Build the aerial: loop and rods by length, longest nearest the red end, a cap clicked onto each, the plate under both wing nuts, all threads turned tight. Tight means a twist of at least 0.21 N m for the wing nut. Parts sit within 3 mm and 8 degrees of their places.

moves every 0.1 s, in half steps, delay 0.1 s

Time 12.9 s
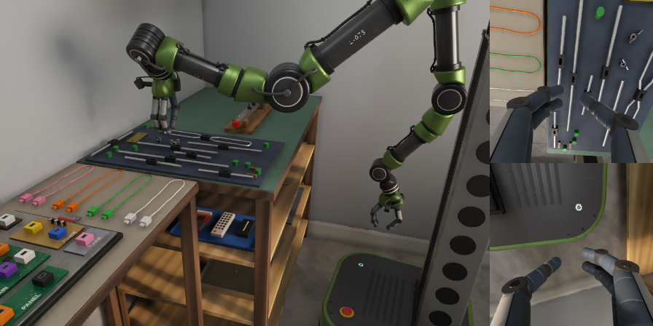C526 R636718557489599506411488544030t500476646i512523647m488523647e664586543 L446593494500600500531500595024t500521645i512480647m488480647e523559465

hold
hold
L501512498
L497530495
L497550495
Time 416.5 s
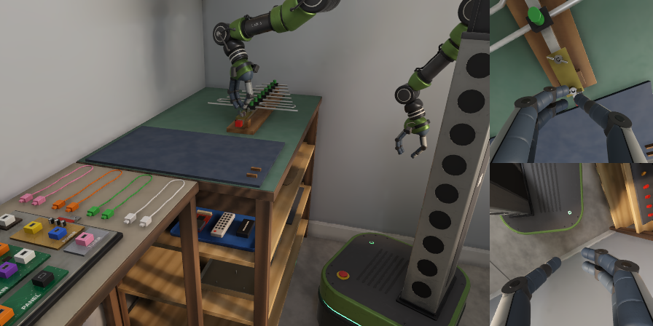C526 R661654588491599508425488565030t500476646i512523647m488523647e685521566 L496598563499600500575501433008t500513645i512488647m488488646e550509530

L501498496500370500500
L501498496500370500500
L503498497502370501500
L503498497502372499500
L505498497502380499500
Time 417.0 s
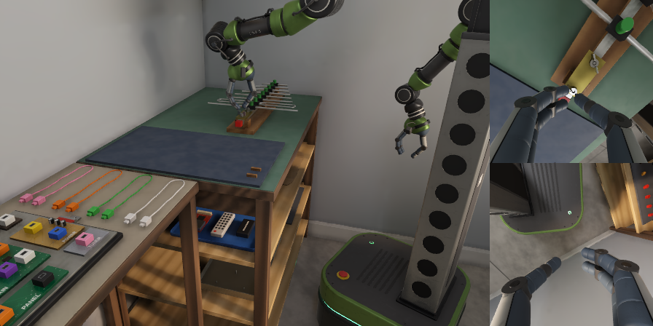C526 R661654587491599508425488565030t500476646i512523647m488523647e685521566 L496598563499600499596501529008t500513645i512488647m488488646e551512522

L505498497502394499500
L505498497502418501500
L502498499502440501500
L502498501500466500500
hold
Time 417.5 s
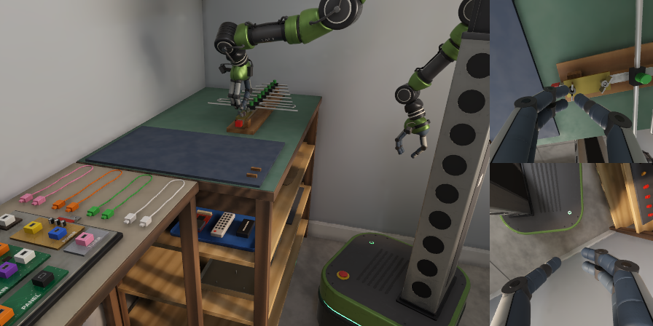C526 R661654587491599508425488565030t500476646i512523647m488523647e685521566 L496598562500600500555500583008t500513645i512488647m488488646e562518514

L502500499
hold
hold
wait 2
L502510499501502502500
L502520501
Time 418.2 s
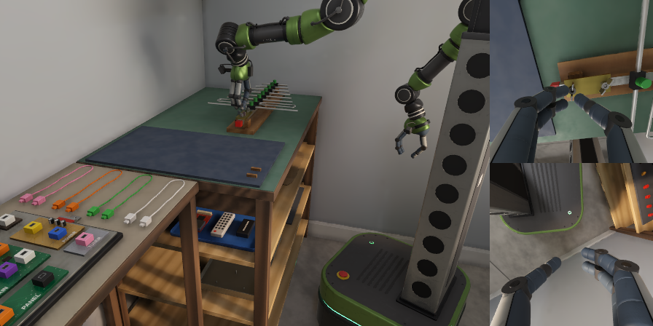C526 R661654587491599508425488565030t500476646i512523647m488523647e685521566 L496598562500600500553500585008t500513645i512488647m488488646e563519514

L502524499
L500518500t500497501i500504500m500504500
L501512498t500496501i500505500m500505500
Lt500496500i500505500m500505500
Lt500494500i500505500m500505500
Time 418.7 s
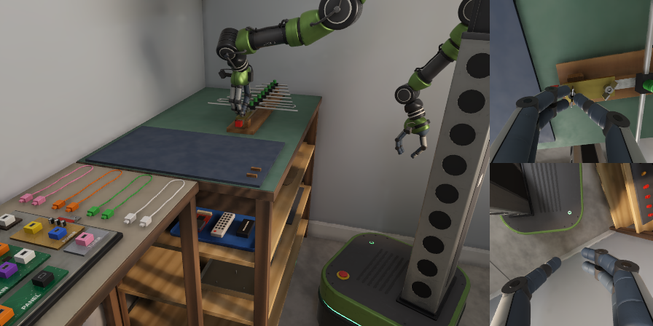C526 R661654588491599508425488565030t500476646i512523647m488523647e685521566 L496602562499600500553500585003t500511646i512491647m488491647e562518514

L502500499500502500500t500497498i500502499m500501499
L502500501500516500500t500494497i500504498m500503498
L500500500500532500500t500492496i500506497m500505497
L500498500500558500500i500506497
L501498498498580499500i500508497m500505498
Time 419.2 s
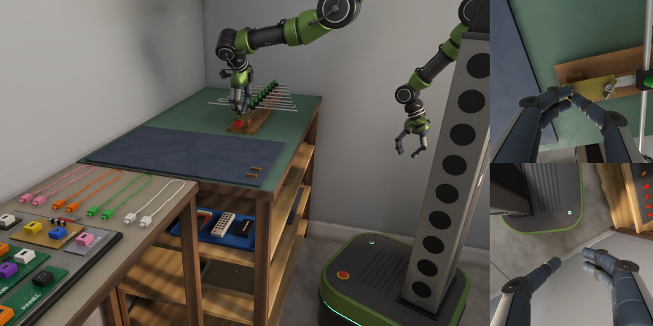C526 R661654587491599508425488565030t500476646i512523647m488523647e685521566 L496602563499600501561500580000t500508645i512492647m488494646e560518515

L500500500498602501500
L500500500498616501500i500507497
L500500500498624499500
L500500500498626499500
L502500501498626499500
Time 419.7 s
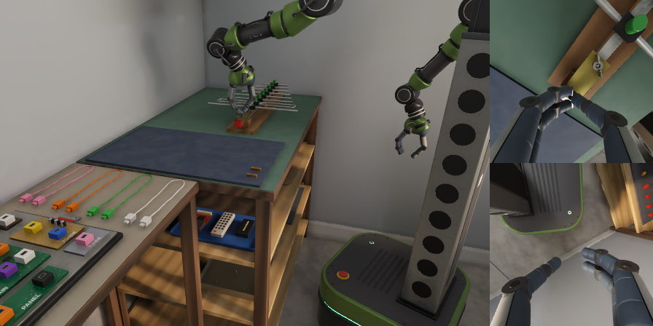C526 R661654588491599508425488565030t500476646i512523647m488523647e685521567 L496602563499600500599501515000t500508645i512493647m488494646e549511523

L502500501498626499500
L502500501498626499500
L502500501498628501500
L502500501498628501500
L502500501499628502500
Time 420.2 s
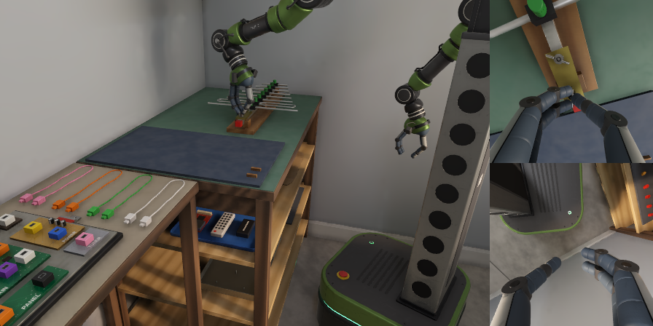C526 R661654588491599508425488565030t500476646i512523647m488523647e685521566 L496602563500600501567501426000t500508645i512493647m488495646e548507532

L502500501499626502500
L502500501499624502500
L502500501499616502500
L500500500499604502500
L500498500499582502500
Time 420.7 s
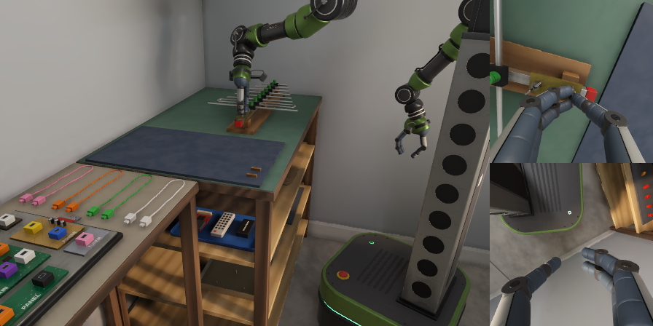C526 R661654587491599508425488565030t500476646i512523647m488523647e685521566 L497602563500600500477501403000t500508645i512493647m488495646e561515527

L500498500499560504500t500494497i500505497m500502499
L500498500501536502500t500498499i500502499m500501500
Lt500501500i500499500m500499500
L500488500502496501500t500502500i500498500m500498500
L502476501499478502500t500503500i500497500m500496500
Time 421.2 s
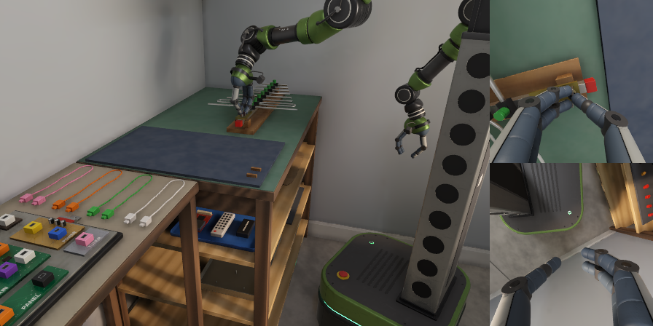C526 R661654588491599508425488565030t500476646i512523647m488523647e685521566 L497602563500600500438500421000t500509645i512492647m488494646e569519522

L500472500499452502500
L502478499500428500500i500497500m500497500
L501488498502402499500t500501500m500498500
L501492498501386498500m500498500
L499496498501376498500
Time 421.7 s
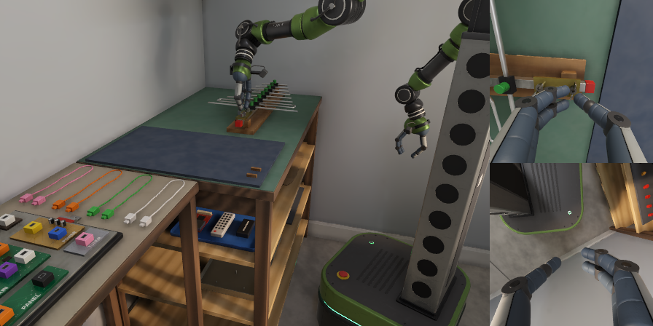C526 R661654588491599508425488565030t500476646i512523647m488523647e685521566 L497598563499600501475500403006t500512645i512489646m488490646e564516526

L499496498501372498500m500499501
L499498498501370498500
L499496496501370498500
L501496496501370498500
L501498496500370500500
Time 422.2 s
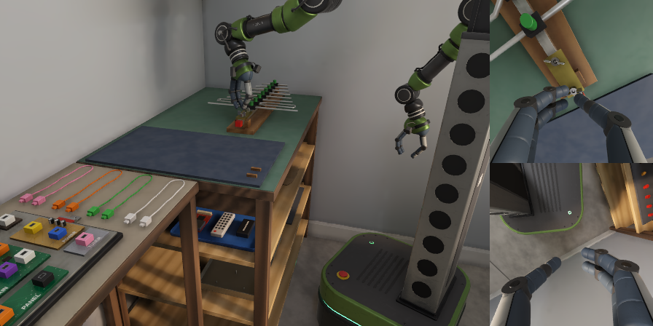C526 R661654588491599508425488565030t500476646i512523647m488523647e685521566 L496598563499600501567501426007t500513645i512488646m488488647e550509530

L501498496500370500500
L501498496502370499500
L503498497502372499500
L503498497502372499500
L505498497502380499500
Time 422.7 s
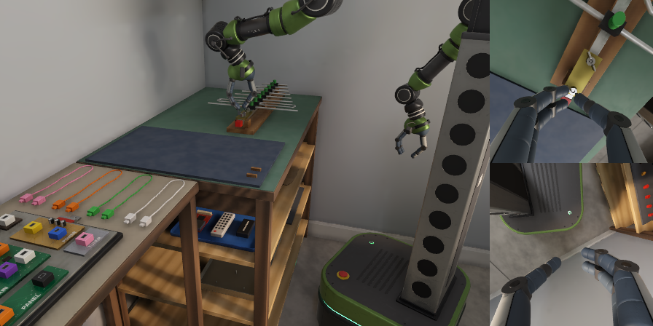C526 R661654587491599508425488565030t500476646i512523647m488523647e685521566 L496598563499600500598501518007t500513645i512488646m488488647e551512522

L505498497502394499500
L505498497502418501500
L502500499502440501500
L502500499502466501500
hold
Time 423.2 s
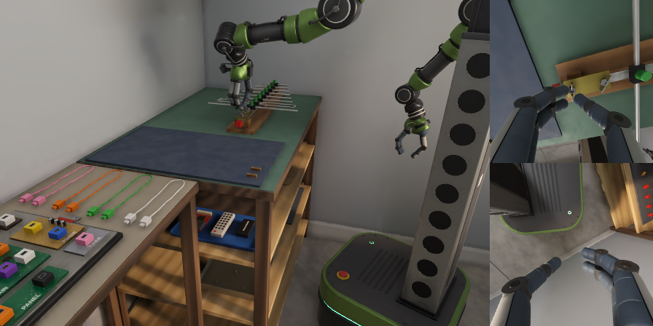C526 R661654587491599508425488565030t500476646i512523647m488523647e685521566 L496598562500600500558500581007t500513645i512488646m488488647e562518514

hold
hold
L502510501498498501500
L502520499498496501500
L502524499498496499500
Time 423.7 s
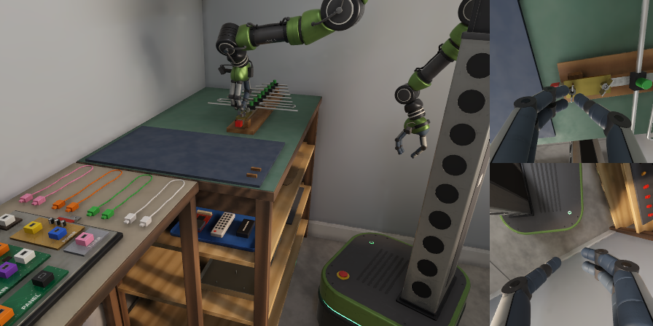C526 R661654587491599508425488565030t500476646i512523647m488523647e685521566 L496599562499600500552500585007t500513645i512488646m488488647e563519514

L501520498t500497500i500504500m500505500
L500512500t500496500i500505500
Lt500496500i500505500m500506500
Li500505500m500505500
L501498498500502500500i500501499m500502499
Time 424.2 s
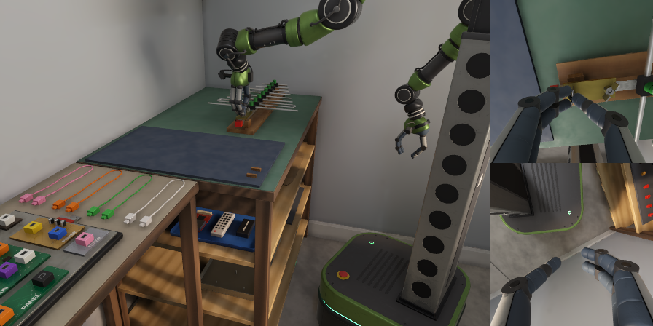C526 R661654588491599508425488565030t500476646i512523647m488523647e685521566 L496602562500600499551501586000t500510645i512492647m488493647e562518514

L501500498500514500500t500496498i500503498m500504497
L500500500500532500500t500492496i500505497m500506496
L500500500500558500500
L500498500500582500500m500505498
L500498500500604500500i500506497
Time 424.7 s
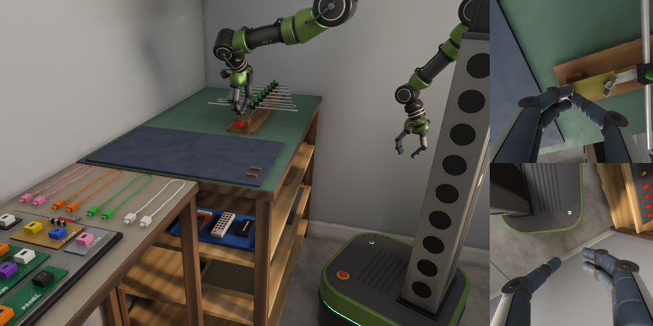C526 R661654587491599508425488565030t500476646i512523647m488523647e685521566 L496602562500600500570501571000t500508645i512493646m488495646e558517516

L500498500500618500500
L502498501498624499500i500506498
L502498501498626499500
L502498501498628499500
L502498501498628499500
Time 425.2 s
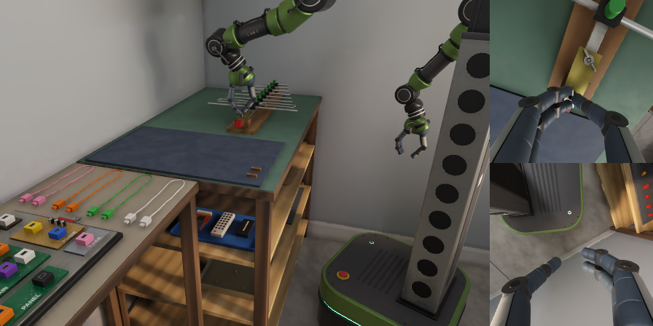C526 R661654588491599508425488565030t500476646i512523647m488523647e685521566 L496602563499600500599501487000t500509645i512493646m488495646e547509526

L502498501498628499500
L502498501498628499500
L502498501498628499500
L502500501498628501500
L502500501498626501500
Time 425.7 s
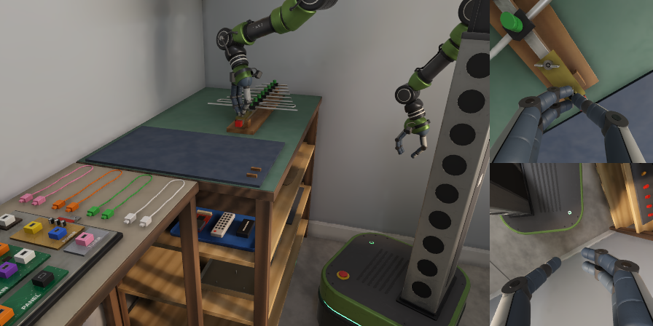C526 R661654588491599508425488565030t500476646i512523647m488523647e685521566 L496602563500600500543500410000t500509645i512493646m488495646e549508532

L502500499498624501500
L502500499500616500500
L502498499500604500500
L502498499499582502500
L501498498499560502500t500494498i500504498m500502499
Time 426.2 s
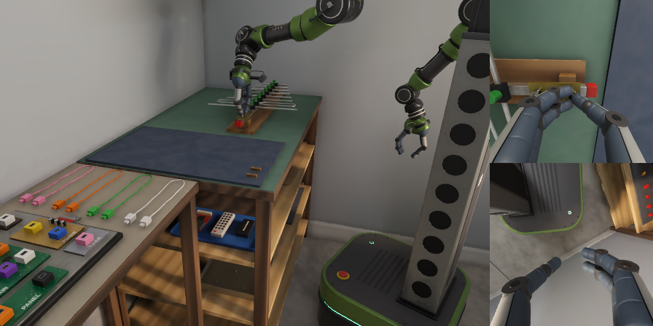C526 R661654588491599508425488565030t500476646i512523647m488523647e685521566 L497602563500600500456500410000t500509645i512493646m488495646e564516526

L500498500499534502500t500498499i500502499m500501499
Lt500501500i500499500m500499500
L502488501500496500500t500503500i500498500m500498500
L502478501502480501500t500503500i500498500m500497500
L502474499502454501500i500498500
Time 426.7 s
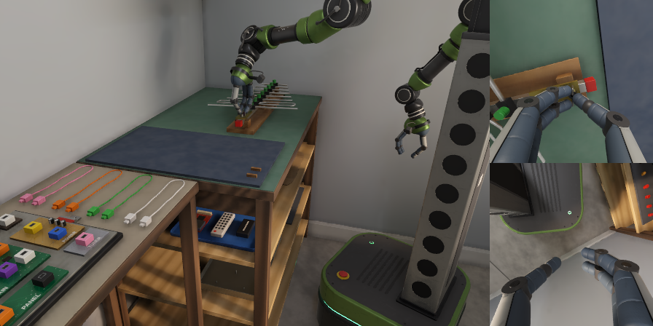C526 R661654588491599508425488565030t500476646i512523647m488523647e685521566 L497601563500600499440499420002t500511645i512491646m488494646e568519523

L501478498500428500500t500501500i500498500m500496500
L501486498500402500500i500498500
L500492500500384500500m500497500
L501496498500374500500m500498501
L499496498501370498500t500501501
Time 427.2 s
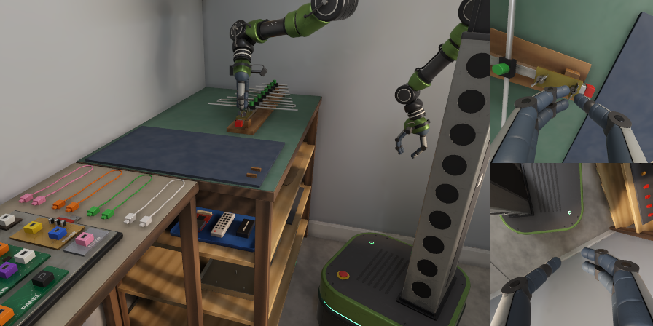C526 R661654588491599508425488565030t500476646i512523647m488523647e685521566 L496598564499600500503500400006t500512645i512489646m488489646e560515528

L499496496501370498500
L499496496500370500500
L501498496500370500500
L501498496500370500500
L499498496502370501500
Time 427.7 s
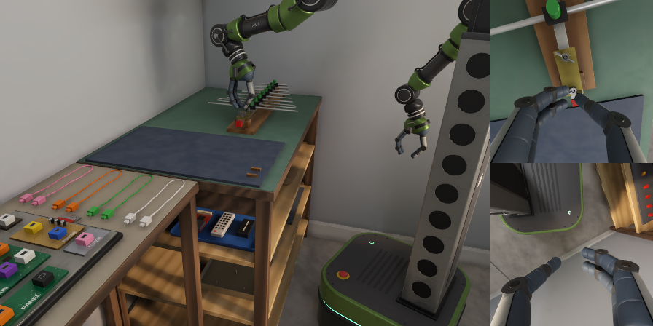C526 R661654587491599508425488565030t500476646i512523647m488523647e685521566 L496598563499600499587501450008t500513646i512489646m488488647e549508530

L501498496502370501500
L503498497502370501500
L505498495502372499500
L505498497502380499500
L503498497502394501500
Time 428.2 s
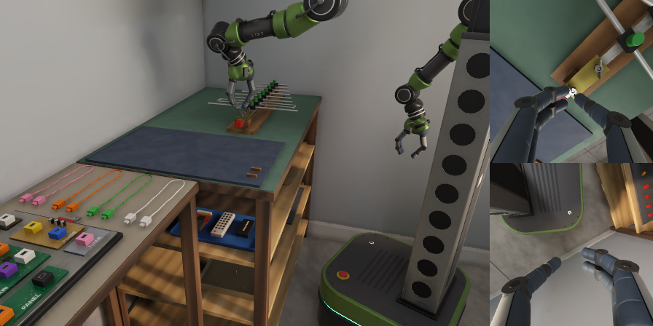C526 R661654587491599508425488565030t500476646i512523647m488523647e685521566 L496598563499600499588501547008t500513646i512489646m488488647e553514520

L502498499502416501500
L502498499502440501500
L502500499502466501500
L502500499
hold
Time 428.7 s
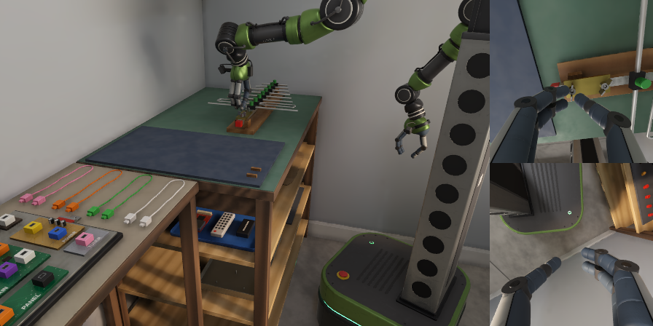C526 R661654588491599508425488565030t500476646i512523647m488523647e685521566 L496598563500600500553500585008t500513646i512489646m488488647e563519514

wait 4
L502498499
hold
hold
L502510499500496500500
L505522497500492500500
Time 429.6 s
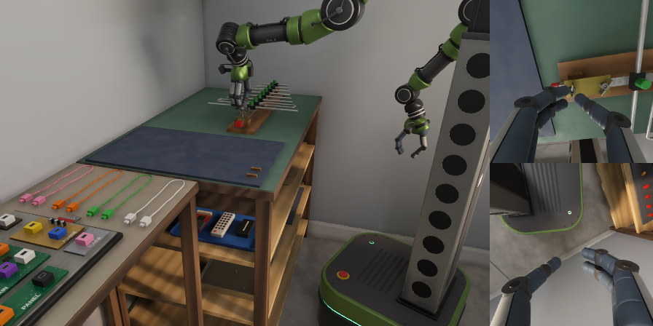C526 R661654587491599508425488565030t500476646i512523647m488523647e685521566 L496598562500600500552500585008t500513646i512489646m488488647e563519514

L505526497
L502520499500496500500t500495500i500503501m500505500
L500512500t500494500i500504501
Lt500494500i500505500m500506500
Lt500498499i500502499m500501499
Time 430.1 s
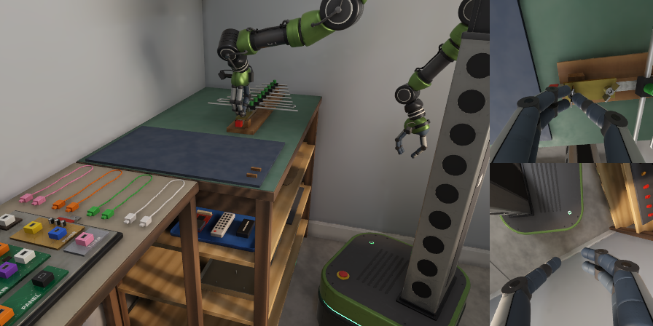C526 R661654587491599508425488565030t500476646i512523647m488523647e685521566 L496602562500600500549500587001t500509646i512491647m488492647e563519514

L502500499500502500500t500496498i500503498m500503498
L501500498500514500500t500493496i500505497m500505497
L501500498500532500500t500492496i500506497m500507497
L501500498500558500500
L500500500500582500500m500505498
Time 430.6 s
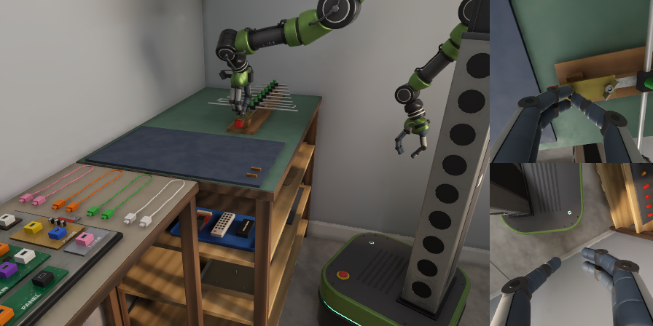C526 R661654588491599508425488565030t500476646i512523647m488523647e685521566 L496603562500600500559500580000t500508645i512492646m488493646e561518515

L500500500498604499500
L500500500498618499500
L500498500498626499500
L502498501500628500500
L502500501500630500500
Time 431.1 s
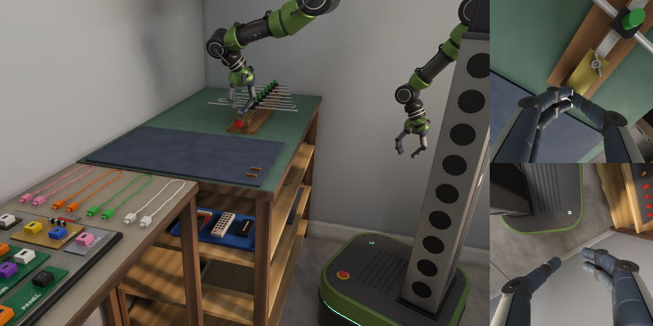C526 R661654588491599508425488565030t500476646i512523647m488523647e685521566 L496603563499600500600501509000t500508645i512493646m488494646e549511523

L502500501498630499500
L502500501498630499500
L501498502498628499500
L503500503498628499500
L504500501498628499500
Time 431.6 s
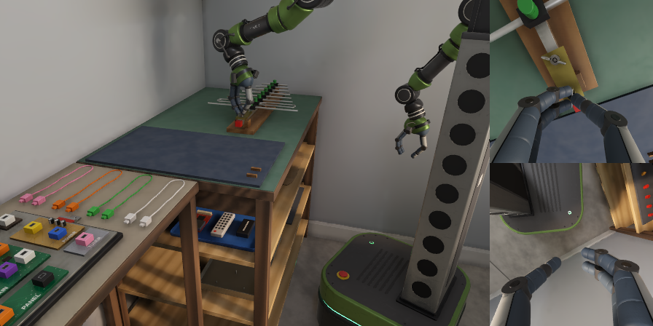C526 R661654588491599508425488565030t500476646i512523647m488523647e685521566 L496603563500600500561500421000t500508645i512492646m488494646e547507532

L504500501500630500500
L504500501499628502500
L504498499499620502500
L504498499499606502500
L502498499499584502500
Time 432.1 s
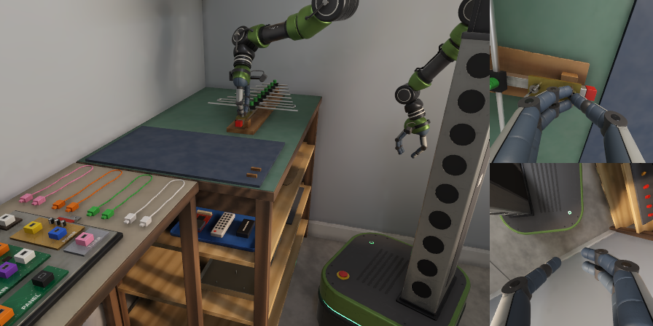C526 R661654587491599508425488565030t500476646i512523647m488523647e685521566 L497603563501600500470500405000t500508644i512492646m488494646e561515528

L502498499499562502500t500495498i500505498m500503498
L502498499499536502500t500498499i500502499m500501499
L502496501t500501500i500499500m500499500
L500488500502496501500t500502500i500498500m500498500
L500476500502478501500t500502500i500498500m500497500
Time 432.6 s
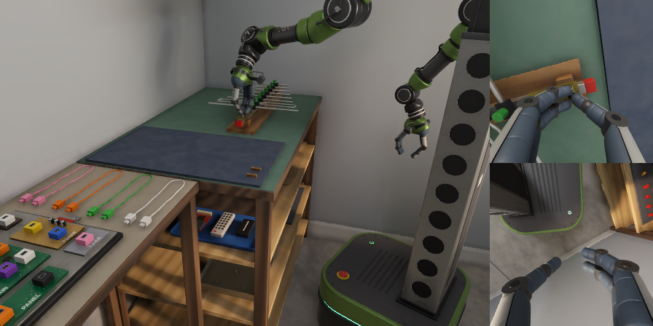C526 R661654588491599508425488565030t500476646i512523647m488523647e685521566 L497602563500600499438499421000t500509645i512491646m488493646e568519523

L500474500500452500500i500498500m500498500
L500478500500428500500t500502500m500497500
L500486500500402500500
L501492498500384500500t500502501m500498501
L501496498500374500500i500499500
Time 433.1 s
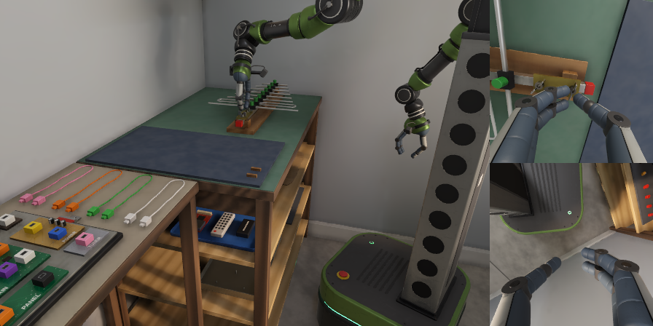C526 R661654588491599508425488565030t500476646i512523647m488523647e685521566 L497598563500600500484500401005t500512645i512489646m488489646e563516526

L499498498500370500500
L499496496500370500500
L499496496501370498500
L501496496501370498500
L501498496501368498500
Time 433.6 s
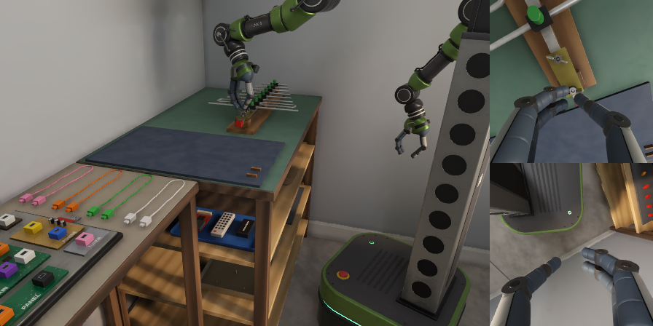C526 R661654588491599508425488565030t500476646i512523647m488523647e685521566 L496598563499600500575500434007t500513646i512488646m488488647e550509530

L501498496500368500500
L501498496500370500500
L501498496500370500500
L503498497502370501500
L505498497502378501500
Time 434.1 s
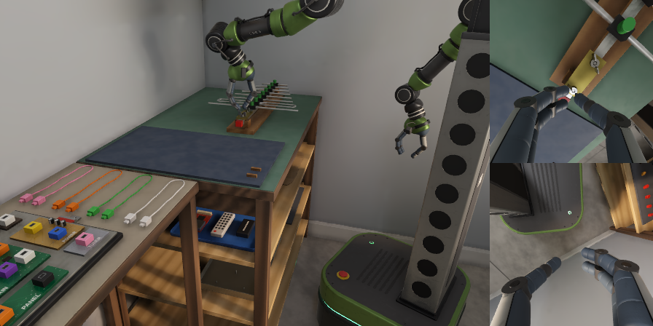C526 R661654587491599508425488565030t500476646i512523647m488523647e685521566 L496598563499600499595501530007t500513646i512488646m488488647e551512522

L505498497502392501500
L505498497502416501500
L504500499502440501500
L502500499502466501500
hold
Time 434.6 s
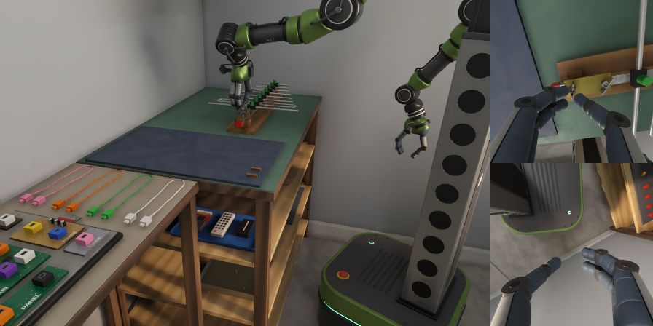C526 R661654587491599508425488565030t500476646i512523647m488523647e685521566 L497598562500600500553500585007t500513646i512488646m488488647e562519514

hold
hold
L502508501500508500500
L502518501500514500500
L502524501
L502520501t500495500i500503500m500504500
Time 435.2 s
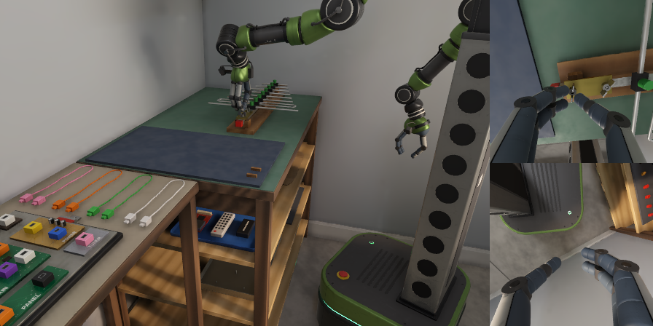C526 R661654587491599508425488565030t500476646i512523647m488523647e685521566 L496600562500600500553500585007t500513646i512488646m488488647e562519514

L502512501i500504500m500505500
Lt500494500i500504500m500505500
Lt500499500i500504500m500505500
L501500498500504500500i500505500m500501499
L501500498500516500500t500495498i500502499m500503498
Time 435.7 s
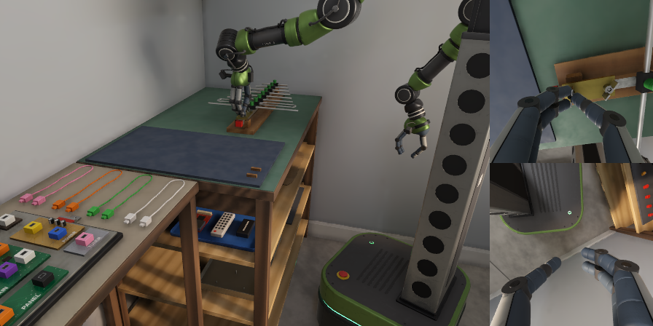C526 R661654588491599508425488565030t500476646i512523647m488523647e685521566 L497602563500600500555500583000t500509646i512492647m488492647e561518515

L501500498500532500500t500492496i500503498m500505497
L502500499500556500500t500489495i500505497m500506497
L500500500500580500500m500505498
L500500500500602500500i500507497
L500500500500616500500t500492497m500504499
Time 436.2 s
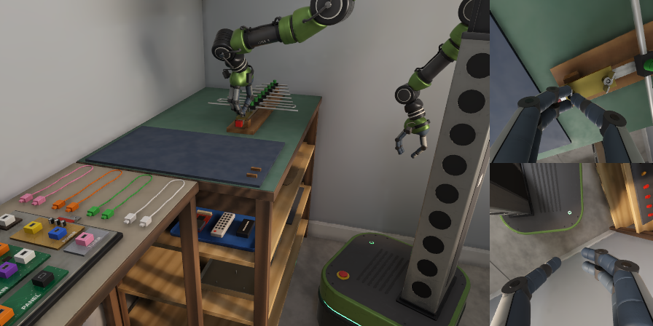C526 R661654588491599508425488565030t500476646i512523647m488523647e685521566 L496603563500600500579500562000t500507645i512492647m488494646e556515518

L500500500498622499500
L502500501498624499500
L502500501498624499500
L502500501500626500500
L502500501500626500500
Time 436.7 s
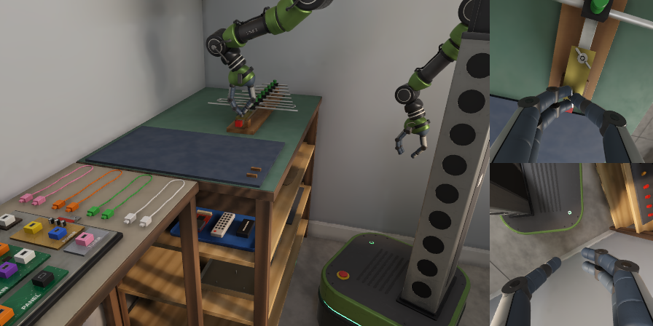C526 R661654588491599508425488565030t500476646i512523647m488523647e685521567 L496603563500600500597500474000t500508645i512492646m488494646e545507528

L502500501499626502500
L503500503498626501500
L503500503498626501500
L504500501499626502500
L502500501500624500500
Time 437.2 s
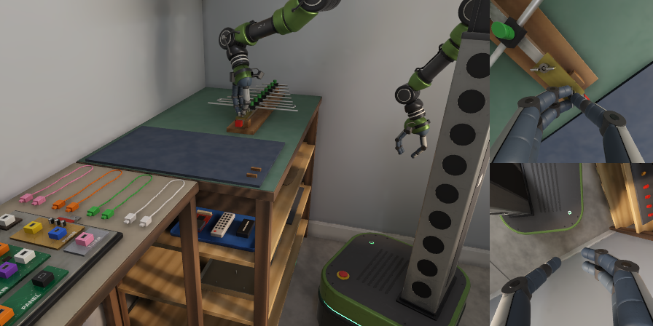C526 R661654587491599508425488565030t500476646i512523647m488523647e685521566 L497603563500600500532500405000t500508645i512492646m488495646e552509532

L502500501499616502500
L502500501499604502500
L502500501499582502500
L502500501499560502500t500494497i500506497m500503499
L502500501501536502500t500498499i500502499m500501500
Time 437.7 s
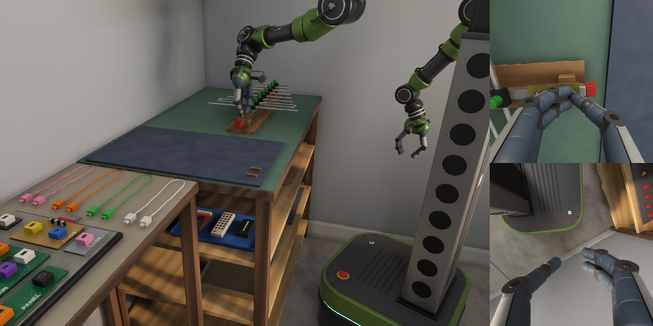C526 R661654587491599508425488565030t500476646i512523647m488523647e685521566 L497603563500600499450500413000t500508645i512492646m488495646e566517525

L502498501t500501500i500499500m500499500
L502488501502496501500t500502500i500498500m500498500
L502478501500478500500t500503500i500497500m500496500
L500472500500452500500t500503500i500496500m500496500
L500478500500428500500t500503500i500498500m500496500
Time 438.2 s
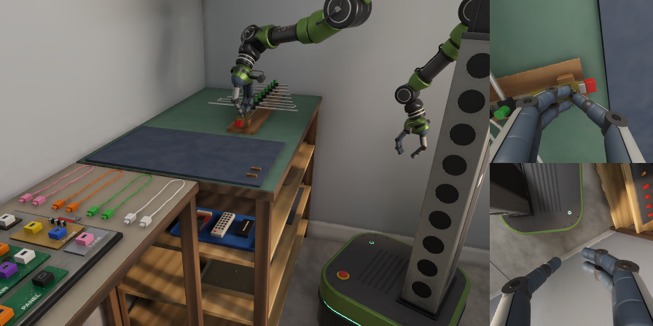C526 R661654588491599508425488565030t500476646i512523647m488523647e685521566 L497601563500600500442500419002t500510646i512490646m488493646e568519523

L500486500502402501500
L499492498500386500500m500498500
L499496498500374500500
L499496498500372500500
L499498496501370498500
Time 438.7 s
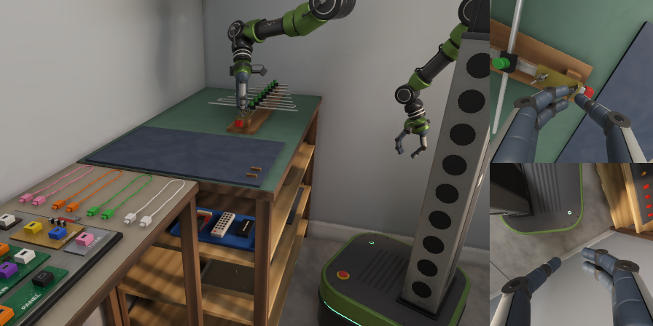C526 R661654588491599508425488565030t500476646i512523647m488523647e685521566 L497598564499600500512500401008t500513646i512488646m488489646e558513529

L499496496501372498500
L499496496501370498500
L501498496500370500500
L501498496500370500500
L503498495500370500500
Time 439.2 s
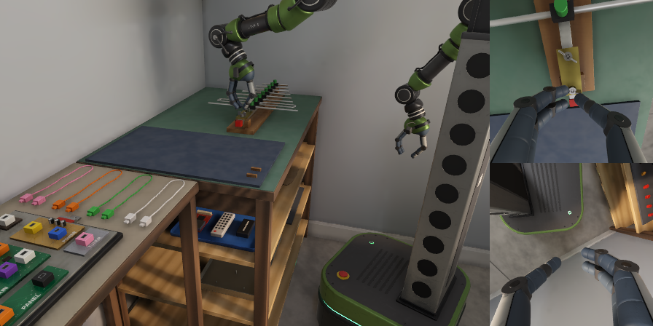C526 R661654587491599508425488565030t500476646i512523647m488523647e685521566 L496598563499600500591501458008t500513646i512488646m488488646e548509528

L503498497502370501500
L503498497502372499500
L503498497502382499500
L503498497502394499500
L504500499502416501500
